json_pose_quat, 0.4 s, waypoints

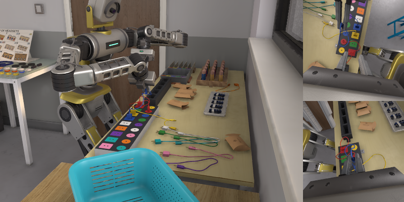R 342 -77 908, -16 65 -74, 97 24 0, 11. L 260 8 951, 10 -41 -91, -97 -24 0, 33. Base. Camera 982 -1195 1320, -45 82 -34, 88 48 0
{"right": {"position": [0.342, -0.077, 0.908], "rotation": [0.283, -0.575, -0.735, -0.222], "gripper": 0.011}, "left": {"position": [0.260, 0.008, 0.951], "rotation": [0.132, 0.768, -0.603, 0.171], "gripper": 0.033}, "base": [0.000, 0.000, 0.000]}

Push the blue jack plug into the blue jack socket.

{"right": {"position": [0.347, -0.098, 0.848], "rotation": [0.313, -0.567, -0.720, -0.250], "gripper": 0.000}, "left": {"position": [0.261, 0.008, 0.950]}}
